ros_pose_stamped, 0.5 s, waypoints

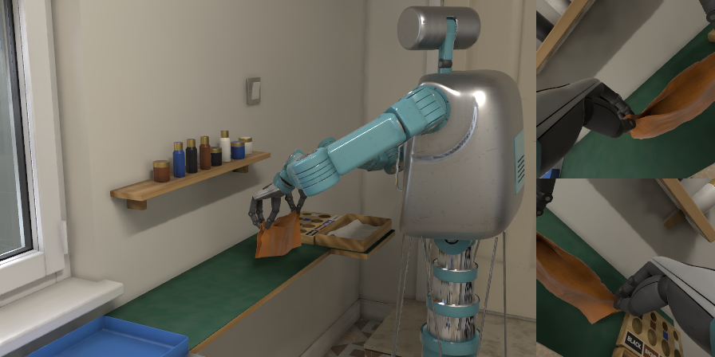R 503 6 147, 5 0 -100, 100 -1 5, 0, tips 16 37 125, 23 48 125, 5 47 125. L 503 201 147, 5 1 -100, -100 -1 -5, 1, tips 15 -41 123, 21 -56 125, 4 -57 124. Base. Camera -365 1806 678, 46 -86 -21, -88 -47 -1
right_pose: {position: {x: 0.5034, y: 0.0058, z: 0.1474}, orientation: {x: 0.709, y: 0.705, z: 0.019, w: 0.020}}
right_gripper: {position: 0.0000}
right_thumb: {thumb_x: 0.0159, thumb_y: 0.0369, thumb_z: 0.1249}
right_index: {index_x: 0.0230, index_y: 0.0482, index_z: 0.1250}
right_middle: {middle_x: 0.0051, middle_y: 0.0468, middle_z: 0.1251}
left_pose: {position: {x: 0.5034, y: 0.2013, z: 0.1470}, orientation: {x: -0.709, y: 0.705, z: -0.017, w: 0.021}}
left_gripper: {position: 0.0008}
left_thumb: {thumb_x: 0.0149, thumb_y: -0.0408, thumb_z: 0.1231}
left_index: {index_x: 0.0206, index_y: -0.0556, index_z: 0.1252}
left_middle: {middle_x: 0.0043, middle_y: -0.0575, middle_z: 0.1243}
base: {forward: 0.0000, left: 0.0000, turn_left: 0.000}

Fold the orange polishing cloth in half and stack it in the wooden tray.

right_pose: {position: {x: 0.5062, y: -0.0008, z: 0.1507}, orientation: {x: 0.709, y: 0.704, z: 0.025, w: 0.021}}
right_thumb: {thumb_x: 0.0174, thumb_y: 0.0581, thumb_z: 0.1168}
right_index: {index_x: 0.0194, index_y: 0.0350, index_z: 0.1184}
right_middle: {middle_x: 0.0050, middle_y: 0.0411, middle_z: 0.1212}
left_pose: {position: {x: 0.5063, y: 0.1957, z: 0.1484}, orientation: {x: -0.709, y: 0.705, z: -0.017, w: 0.021}}
left_gripper: {position: 0.0000}
left_thumb: {thumb_x: 0.0170, thumb_y: -0.0558, thumb_z: 0.1171}
left_index: {index_x: 0.0200, index_y: -0.0436, index_z: 0.1202}
left_middle: {middle_x: 0.0045, middle_y: -0.0536, middle_z: 0.1225}
base: {forward: -0.0001, left: -0.0002, turn_left: 0.000}
